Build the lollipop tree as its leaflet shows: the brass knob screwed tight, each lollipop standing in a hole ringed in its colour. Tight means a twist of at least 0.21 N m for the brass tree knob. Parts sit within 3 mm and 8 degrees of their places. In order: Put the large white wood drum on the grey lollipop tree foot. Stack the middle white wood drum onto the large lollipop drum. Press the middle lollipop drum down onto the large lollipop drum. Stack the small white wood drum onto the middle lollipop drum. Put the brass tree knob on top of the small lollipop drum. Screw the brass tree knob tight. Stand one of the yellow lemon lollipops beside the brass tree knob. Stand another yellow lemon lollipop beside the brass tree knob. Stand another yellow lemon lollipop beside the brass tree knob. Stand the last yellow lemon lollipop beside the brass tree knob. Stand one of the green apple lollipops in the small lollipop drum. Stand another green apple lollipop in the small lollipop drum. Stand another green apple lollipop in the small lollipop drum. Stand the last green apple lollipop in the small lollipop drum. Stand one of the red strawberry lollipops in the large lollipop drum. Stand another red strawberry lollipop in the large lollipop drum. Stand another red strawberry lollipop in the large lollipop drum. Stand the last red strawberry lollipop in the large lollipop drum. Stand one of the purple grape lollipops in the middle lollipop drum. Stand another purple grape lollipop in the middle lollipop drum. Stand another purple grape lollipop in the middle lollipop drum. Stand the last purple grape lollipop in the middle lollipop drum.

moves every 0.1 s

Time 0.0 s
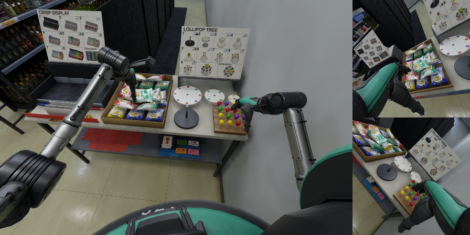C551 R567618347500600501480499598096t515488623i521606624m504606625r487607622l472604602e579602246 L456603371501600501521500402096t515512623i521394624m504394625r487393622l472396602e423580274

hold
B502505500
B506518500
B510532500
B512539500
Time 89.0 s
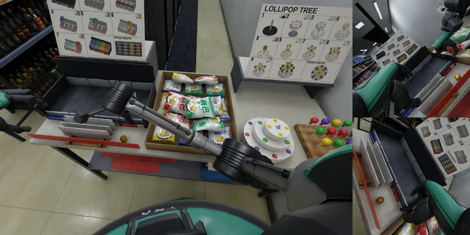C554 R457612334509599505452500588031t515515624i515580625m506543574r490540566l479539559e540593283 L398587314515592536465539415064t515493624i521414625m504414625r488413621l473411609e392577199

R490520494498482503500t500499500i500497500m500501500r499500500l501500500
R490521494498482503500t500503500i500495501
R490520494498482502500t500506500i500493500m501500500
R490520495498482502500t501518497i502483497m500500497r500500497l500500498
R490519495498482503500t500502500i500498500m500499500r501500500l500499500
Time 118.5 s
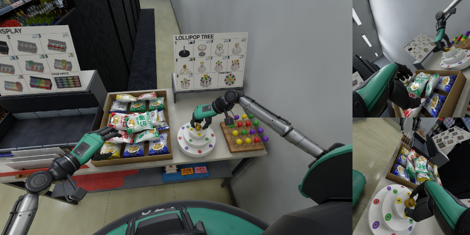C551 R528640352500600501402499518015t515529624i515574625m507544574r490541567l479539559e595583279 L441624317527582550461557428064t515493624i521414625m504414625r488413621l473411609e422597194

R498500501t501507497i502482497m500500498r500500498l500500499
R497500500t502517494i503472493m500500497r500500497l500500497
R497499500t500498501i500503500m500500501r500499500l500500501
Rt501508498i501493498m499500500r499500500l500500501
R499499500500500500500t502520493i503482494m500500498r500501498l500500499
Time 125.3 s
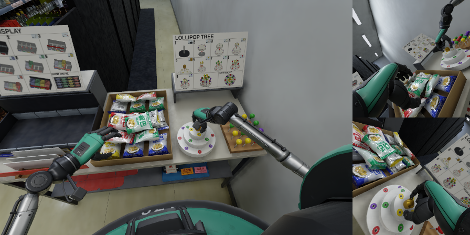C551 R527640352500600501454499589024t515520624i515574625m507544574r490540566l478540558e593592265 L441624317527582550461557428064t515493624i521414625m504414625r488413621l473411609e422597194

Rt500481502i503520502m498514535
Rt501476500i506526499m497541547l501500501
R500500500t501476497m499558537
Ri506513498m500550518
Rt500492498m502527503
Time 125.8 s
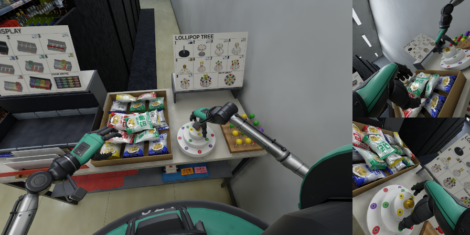C551 R527641352500600501454499589094t515490624i521603625m504597626r490540566l479540559e593592265 L441624317527582550461557428064t515493624i521414625m504414625r488413621l473411609e422597194

Rm502510499l500499500
hold
R504498499t500510502i500495501m501494500
R510495497502502501500t500511501i500489501m500488500
R523496493505505502500t500511501i500489500m500488500
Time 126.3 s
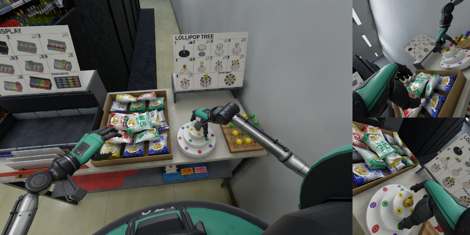C551 R529640352500600502455498589088t515496625i523599627m506600625r490540566l478539559e595591264 L441624317527582550461557428064t515493624i521414625m504414625r488413621l473411609e422597194

R537501489507508503500t500511500m500488500
R548506486509510503500t500511500i500493499m500488500
R552508485510511503500t500511500i500489500m500488500
R553508485511511503500t500511500i500488500m500488500
R553508485511512503500t500510500i500488500m500488500
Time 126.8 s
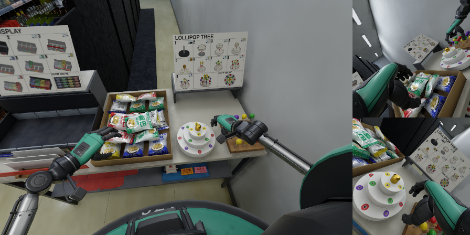C551 R552642346495598519471481594055t515512625i523582625m506581625r490540566l478539559e606584243 L441623317527582550461557428064t515493624i521414625m504414625r488413621l473411609e422597194

R551508485510512503500t500509500i500490500m500495500
R549508486509511502500t500502500i500495500m500495500
R542508488508509502500t500503500i500496500
R530507491506507501500t500501500m500498500
R518505495504504500500t500510498i500494499m500496499r500500498l501501499
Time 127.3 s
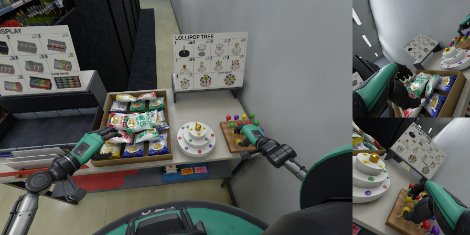C551 R574645339495594534489465593038t515519625i523572625m506572625r490540566l478539559e604582224 L441623317527582550461557428064t515493624i521414625m504414625r488413621l473411609e422597194

R507503499t500502500i500499500m500499500r500499500l501500500
Ri500501500r500500501
Rm500502500r500500501l500500501
Rt500499500m500501500
hold
hold
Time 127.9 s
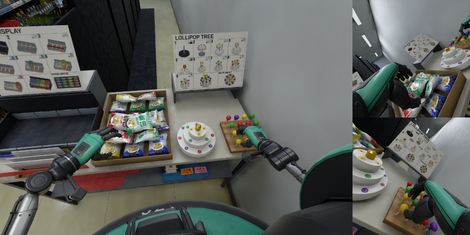C551 R576646339496593536490464593035t515522624i524572625m506572625r490540566l479539560e603583222 L441624317527582550461557428064t515493624i521414625m504414625r488413621l473411609e422597194

hold
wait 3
R500507499
R500514499
R500515499
R500511499t500503500i500498500m500498500
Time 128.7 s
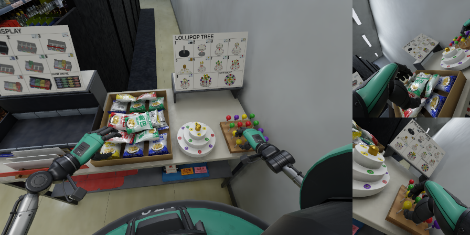C551 R576651339496593536490464593035t515522624i524572625m506572625r490540566l479539560e601585223 L441624317527582550461557428064t515493624i521414625m504414625r488413621l473411609e422597194

R500507500t500509500i500492500m500492500
R500504500t500512500i500488500m500488500
Rt500502500i500499500m500499500
Rt500506498i500499499m500498499r500500498l500500499
Rt501512496i499497498m500496497r500500497l500500497
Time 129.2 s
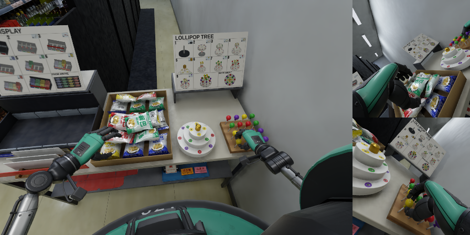C551 R576653339496593536490464593022t515529624i524566625m506566625r490540565l479539559e600585223 L441624317527582550461557428064t515493624i521414625m504414625r488413621l473411609e422597194

Rt501514496i499494498m500493497l501500497
R500498500t501511497r500500497
R500489500t501511497i499494499r500500497l501501498
R499478500l501501498
R496466501r500500497l500500498
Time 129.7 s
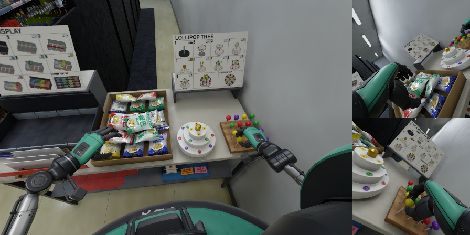C551 R576647339496593536490464593020t516530624i523565625m506565625r490540561l479540555e602584222 L441624317527582550461557428064t515493624i521414625m504414625r488413621l473411609e422597194

R491459502l500500498
R478461505r500501497l500500498
R464469508
R456473510t500512497r500501498l500501498
R453475510
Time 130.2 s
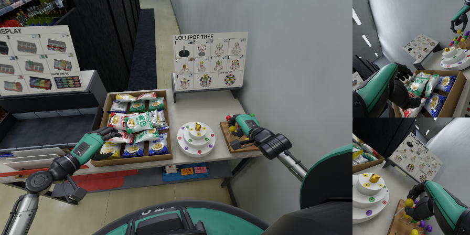C551 R560629342496593536490464593020t515531624i523565625m506566625r490541558l478541552e600586224 L441624317527582550461557428064t515493624i521414625m504414625r488413621l473411609e422597194

R453476510r500501498
R453477510
R453476509500500501500
R453476509r499501499l500501499e474520528
R453477510e472518531
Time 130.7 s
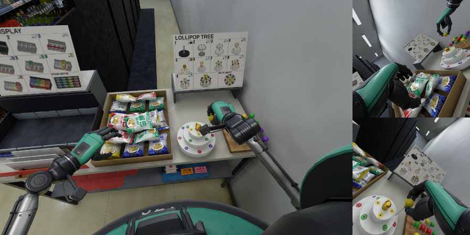C551 R536617347496593536490464593020t515531624i523565625m506566625r490542556l478542551e587598236 L441623317527582550461557428064t515493624i521414625m504414625r488413621l473411609e422597194

R454480510e469517530
R459495508e470513522
R467511506
R480519503
R492518501
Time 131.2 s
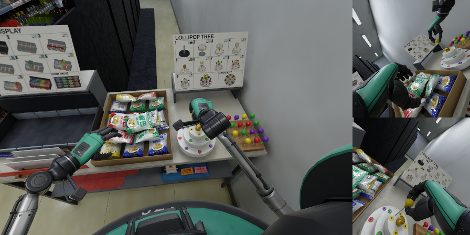C551 R519619350496593536490464593020t515531624i523565625m506566625r490542556l478542551e574604245 L441623317527582550461557428064t515493624i521414625m504414625r488413621l473411609e422597194

R499512500
R501505500
hold
hold
hold
R500501500501500499500
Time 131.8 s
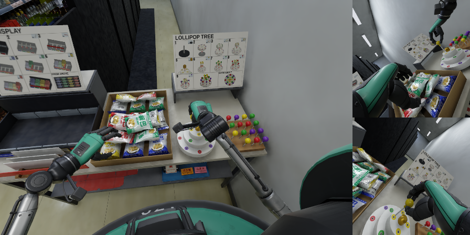C551 R519621351496593536490464593020t515531624i523565625m506566625r490542556l478542551e574604244 L441623317527582550461557428064t515493624i521414625m504414625r488413621l473411609e422597194

R500503499502500499500
R500505498502500499500
R500506498502500499500
R500506499502500499500
R500504499
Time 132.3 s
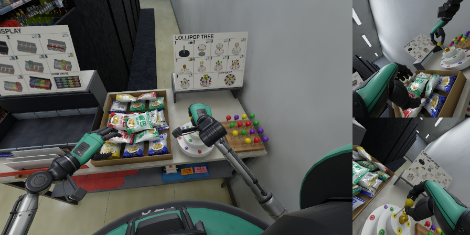C551 R519624350498592539490461591020t515531624i523565625m506566625r490542556l478542551e574604242 L441623317527582550461557428064t515493624i521414625m504414625r488413621l473411609e422597194

R500503500
R500503500
R500503500
R500502500
R500503500
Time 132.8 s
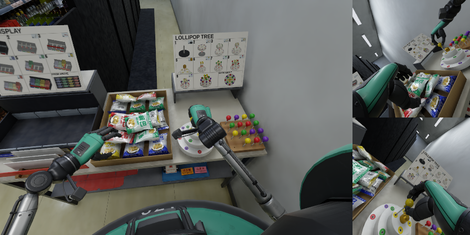C551 R519625350498592539490461591020t515531624i523565625m506566625r490542556l478542551e574604241 L441623317527582550461557428064t515493624i521414625m504414625r488413621l473411609e422597194

R500504500
R500506500
R500506500
R500505500
R500505499t500509498m500495499
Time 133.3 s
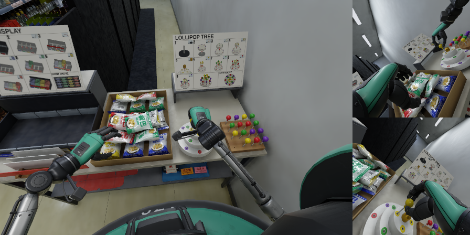C551 R519628350497592539490461591020t515531624i523565625m506566625r490542556l478542551e573604240 L441623317527582550461557428064t515493624i521414625m504414625r488413621l473411609e422597194

R500505499t500503499i500498499m500498499
R500503500t500499500i500501500m500501500
Rt500499500i500502500
Rt500499500i500502500m500502500
Rt500498500i500502500m500502500
Rt500496500i500504500m500504500
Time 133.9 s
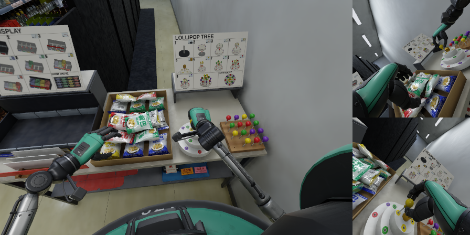C551 R519629350498592539490461591025t515528624i524568625m506569625r490542556l478542551e573604240 L441623317527582550461557428064t515493624i521414625m504414625r488413621l473411609e422597194

R500500500t500496500i500503500m500503500r500500501l500500501
Rt500496500m500501500r500500503l500498504
Rr500499503l500499503
Rr500498507l501499504
R500499500t500498500i500501500m500501500r500499504
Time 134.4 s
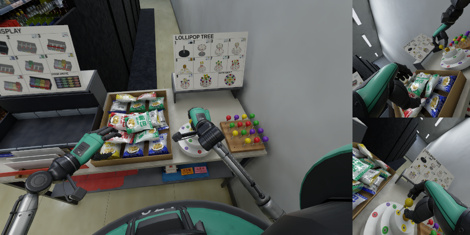C551 R519629350498592539490461591032t515523624i524570625m506570625r490541561l478540555e573604240 L441623317527582550461557428064t515493624i521414625m504414625r488413621l473411609e422597194

R503495500r500500504l501498504
R509491500501501500500i500501500r500500502
R523498500502503500500r500500502l501499503
R537509500503505500500r500500502
R546515500503506500500r500500502
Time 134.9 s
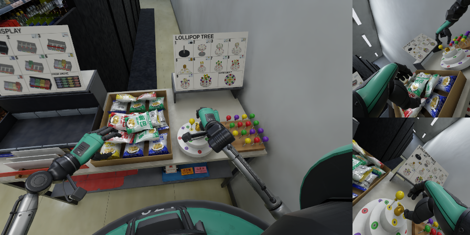C551 R530630350499591542494458591034t515522624i524571625m506571625r490541565l479539559e577602237 L441623317527582550461557428064t515493624i521414625m504414625r488413621l473411609e422597194

R549517501504507501500l500500501e517491482
R550518501504507501500e513491482
R550519500504507500500e507493482
R550518500504507500500
R549518500503507500500
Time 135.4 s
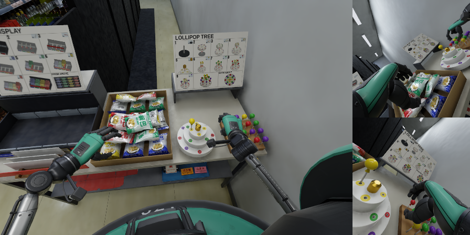C551 R557639351504588548506452587034t515522624i524571625m506571625r490541566l479539560e583598227 L441623317527582550461557428064t515493624i521414625m504414625r488413621l473411609e422597194

R547516501503507500500
R543515501503506500500
R533513500503505500500
R522510500502504500500
R511506500
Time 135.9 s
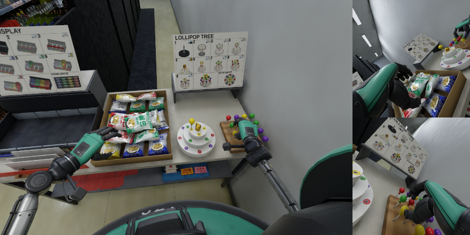C551 R575646351508586551513448584034t515522624i524571625m506571625r490541566l479539560e581598224 L441623317527582550461557428064t515493624i521414625m504414625r488413621l473411609e422597194

hold
hold
hold
R501508500
R501516499
R501516499
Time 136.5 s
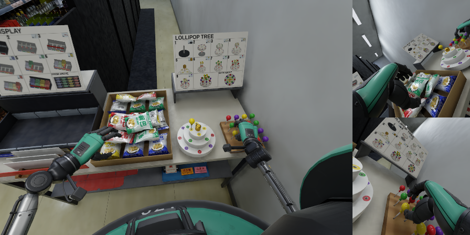C551 R575649351508586551513448584034t515522624i524571625m506571625r490541566l479539560e578599224 L441623317527582550461557428064t515493624i521414625m504414625r488413621l473411609e422597194

R500511500t500502500i500498500m500498500
R500507500t500508500i500492500m500492500
R500504500t500511500i500489500m500489500
Rt500501500i500499500m499500500
Rt501505499i499499499m500499499r500500499l500500499
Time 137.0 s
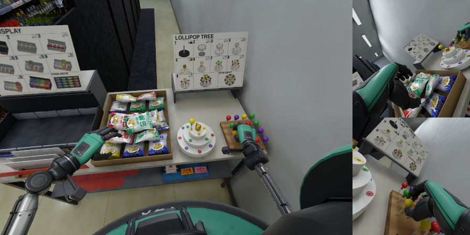C551 R576653351508585551513448584021t515528625i524565626m506564625r490541566l479539560e575600224 L441623317527582550461557428064t515493624i521414625m504414625r488413621l473411609e422597194

Rt501510497i499497498m500497498r500500497l501500497
Rt502514496i499493498m500493498
R500498500r500500497l501501497
R501488500t501511497i499493499r500500497l501501497
R499477500
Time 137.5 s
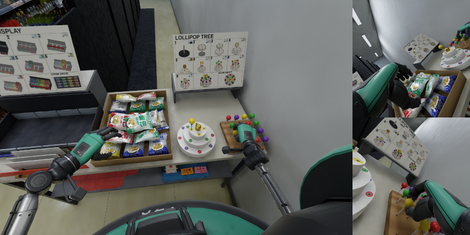C551 R576651351508585551514448584019t515531624i523565625m506564625r490541562l479540556e577600224 L441623317527582550461557428064t515493624i521414625m504414625r488413621l473411609e422597194

R489468498m500494498r500500497l500500498e517491495
R478464496l500500498e511493494
R465466494r500501497l500500498e498499494
R455471493e486504495
R451472492t501512497r500501498l500501498e479507497
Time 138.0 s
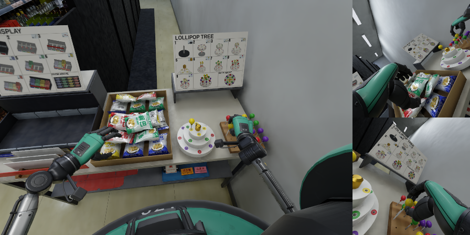C551 R562635348508586551514448584019t515530624i523564625m506564625r490541558l479540553e578598221 L441624317527582550461557428064t515493624i521414625m504414625r488413621l473411609e422597194

R451472493e484506501
R451473493e492505507
R451473492r500501499l500501499e497505513
R453475492e493506515
R458480493e494507518
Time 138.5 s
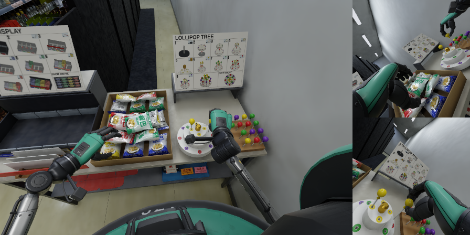C551 R536621344508585551514448584019t515530624i523564625m506564625r490542557l478541551e572602225 L441624317527582550461557428064t515493624i521414625m504414625r488413621l473411609e422597194

R470494496e496505513
R484509498e497502505
R494511499
hold
hold
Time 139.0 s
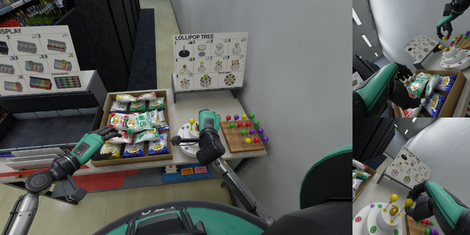C551 R528622343508585551513448584019t515530624i523564625m506564625r490542556l478541551e571603228 L441624317527582550461557428064t515493624i521414625m504414625r488413621l473411609e422597194

hold
R506498499
R512497498
R513500498
R510503498
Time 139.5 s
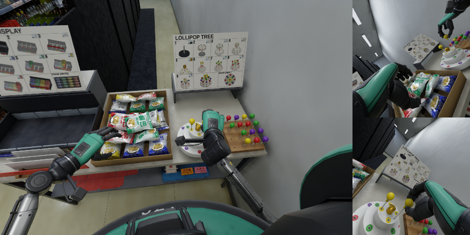C551 R531621342508586551513448584019t515530624i523564625m506564625r490542556l478541551e574602227 L441624317527582550461557428064t515493624i521414625m504414625r488413621l473411609e422597194

R505503499
R502502500
hold
R500500500
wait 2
R499500500
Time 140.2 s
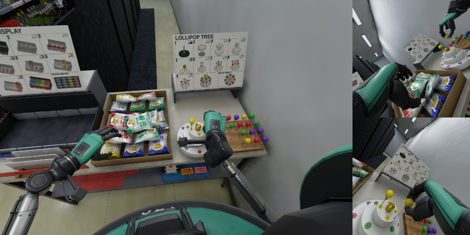C551 R533622342508586551513448584019t515530624i523564625m506564625r490542556l478541551e574601226 L441624317527582550461557428064t515493624i521414625m504414625r488413621l473411609e422597194

R496501500
R494501501500500499500
R494501501
R494501501501500499500
R494501501
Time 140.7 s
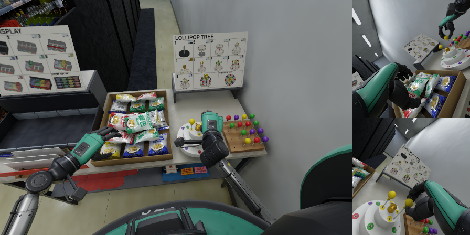C551 R530623342509585552513448584019t515530624i523564625m506564625r490542556l478541551e572602227 L441624317527582550461557428064t515493624i521414625m504414625r488413621l473411609e422597194

R494501501500499499500
R495502501
R496502501500500499500
R497503501
R499503500
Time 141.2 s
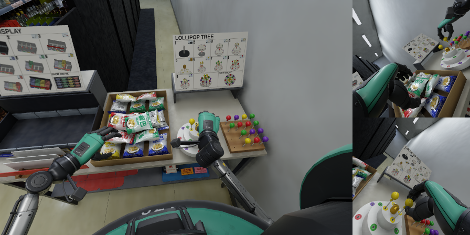C551 R528624343510585552512447584019t515530624i523564625m506564625r490542556l478541551e570603228 L441624317527582550461557428064t515493624i521414625m504414625r488413621l473411609e422597194

R500503500
R500503499
R500502500t500511497r499501499
R500502500
R500503500
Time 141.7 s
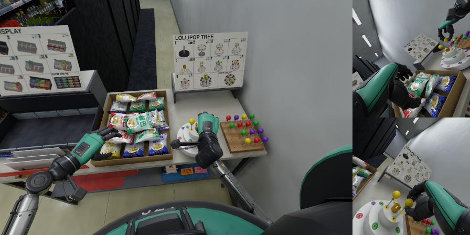C551 R528625343510585552512447584019t515530624i523564625m506564625r490543556l478542551e570603228 L441624317527582550461557428064t515493624i521414625m504414625r488413621l473411609e422597194

R500505500
R500505500
R500505500
R500506500
R500506500t501510497i500495498m500495498
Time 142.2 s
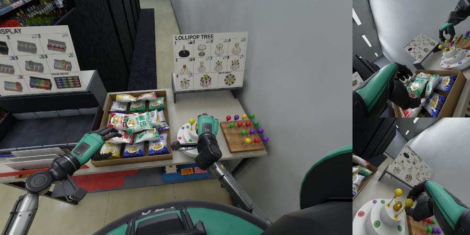C551 R528628343510585552512447584019t514530624i523564625m506564625r489543556l478542551e570603227 L441624317527582550461557428064t515493624i521414625m504414625r488413621l473411609e422597194

R500504500t500504499i500498499m500498499
R500502500t500499500i500501500m500501500
R500501500t500499500
Rt500498500i500502500m500502500
Rt500498500i500503500m500502500
Rt500496500i500505500m500505500r500500501
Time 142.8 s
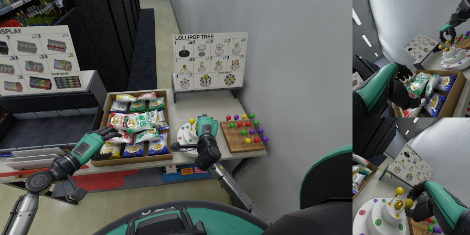C551 R528630343510585552512447584024t514528624i524567625m507566625r489543556l478542551e570603227 L441624317527582550461557428064t515493624i521414625m504414625r488413621l473411609e422597194

Rt501496500r500499502l500499501
Rt501496500r500498506l501498505
Rr500499504l500499504
R503495500t500498500i500501500m500501500r500499506l501499506
R508490500499501500500r500499505e508499502
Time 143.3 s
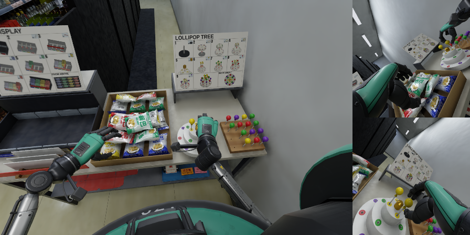C551 R528629343510585552512447584033t515523624i524571625m507571625r490541561l478540555e570603227 L441624317527582550461557428064t515493624i521414625m504414625r488413621l473411609e422597194

R523494500496502501500i500501500r501498504l501499504
R538503501493503502500m500501500r500500502
R547509503492504503500r500500501
R550511506493504503500
R550512512492504503500e527491511
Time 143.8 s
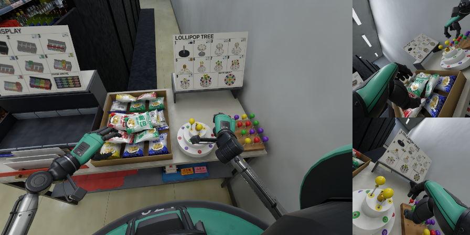C551 R547630344509590542518457588035t515522624i524572625m507572625r490540566l479539559e580599227 L441623317527582550461557428064t515493624i521414625m504414625r488413621l473411609e422597194

R548512519490505503500e526493521
R544511527489506503500e520496531
R541512533488506504500e515497537
R540512535489506504500e512497540
R539511536490506503500e509495540
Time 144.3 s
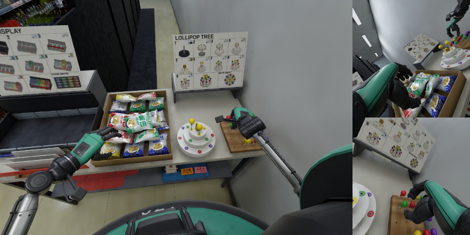C551 R570637357506597523529476593035t515522624i524572625m507572625r490540566l479539559e591597243 L441623317527582550461557428064t515493624i521414625m504414625r488413621l473411609e422597194

R539511535490505503500
R539511536490505503500
R537512534491505503500
R534510532492505503500
R527508524493503502500
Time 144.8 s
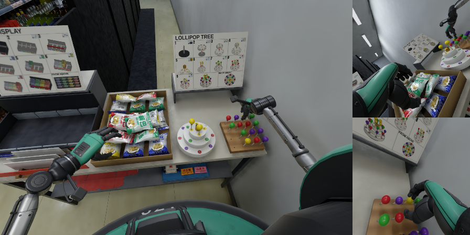C551 R590644375501600505539495592035t515522624i524572625m507572625r490540566l479539559e592593265 L441624317527582550461557428064t515493624i521414625m504414625r488413621l473411609e422597194

R518507516495502501500
R509505508
R503502503
hold
hold
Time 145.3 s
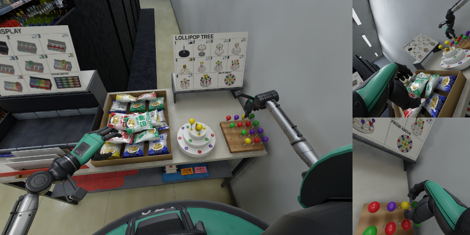C551 R595646379500600501541499591035t515522624i524572625m507572625r490540566l479539559e591591271 L441624317527582550461557428064t515493624i521414625m504414625r488413621l473411609e422597194

hold
R500508500
R500516499
R500516499
R500511499t500502500i500498500m500498500
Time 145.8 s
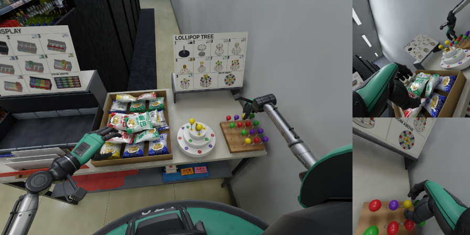C551 R595651379500600501541499591035t515522624i524572625m507572625r490540566l479539559e590591271 L441624317527582550461557428064t515493624i521414625m504414625r488413621l473411609e422597194

R500507500t500508500i500492500m500492500
R500504500t500511500i500488500m500489500
R500501500t500503500i500497500m500498500
Rt501504499i499499499m500499499r500500499l500500499
Rt501510497i499498498m499498498r500500497l500500498
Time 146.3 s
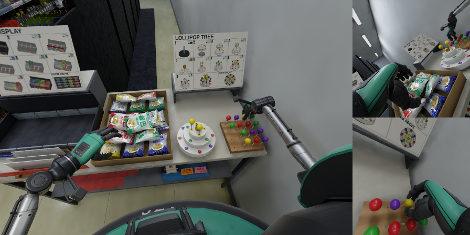C551 R595653379500600501541499591022t515528624i524565625m507566625r490540566l479539559e589592272 L441624317527582550461557428064t515493624i521414625m504414625r488413621l473411609e422597194

Rt501513496i499494498m499494498l501500497
R500498500r500500497
R500490500i499493498m500494498r500500497l501501497
R500479500
R500466500r500500497l500500498
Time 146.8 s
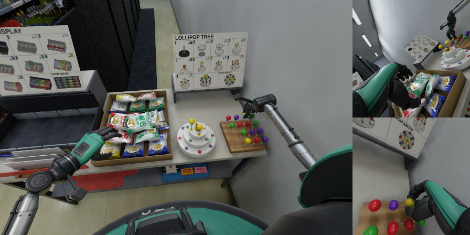C551 R595649379500600501541499591019t515531623i524565625m506565625r490540561l479540555e590591271 L441624317527582550461557428064t515493624i521414625m504414625r488413621l473411609e422597194

R499457500r500501497l500500498
R492453498
R482456495
R469467492499496501500r500501498l500501498
R458481489499491500500e501501497
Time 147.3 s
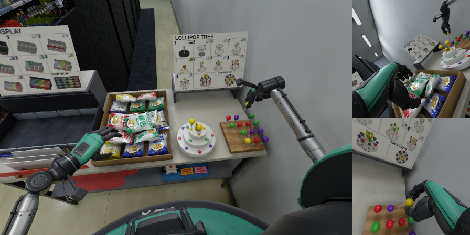C551 R588627377500600501539499592019t515531623i523565625m506565625r490541558l479540553e593589270 L441624317527582550461557428064t515493624i521414625m504414625r488413621l473411609e422597194

R451490486500490500500e498504495
R450493486500491500500t500511497r500501499l500501499e494506496
R449495486500492501500e491507499
R450495486499492501500e489507501
R450495486499491501500
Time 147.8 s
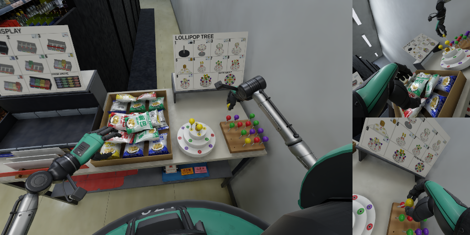C551 R562624370500600501524499597019t515530623i523565625m506565625r490542556l478541551e590592268 L441623317527582550461557428064t515493624i521414625m504414625r488413621l473411609e422597194

R450494486500491500500
R450495486500492500500
R450495486500492500500
R453495487500492500500
R458495489500493500500
